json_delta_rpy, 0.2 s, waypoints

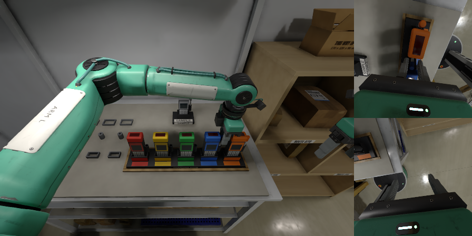R 403 -435 219, 0 -1 -100, 8 -100 1, 80. L 491 -144 155, 0 0 -100, -100 -8 0, 24. Base. Camera 138 3 570, 74 5 -68, 7 -100 0

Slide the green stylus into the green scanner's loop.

{"right": {"position": {"x": 0.3, "y": 0.3, "z": 0.0}}, "left": {"position": {"x": 0.1, "y": -0.1, "z": 7.0}}, "base": {"forward": 0.0, "left": -0.1, "turn_left": 0.0}}
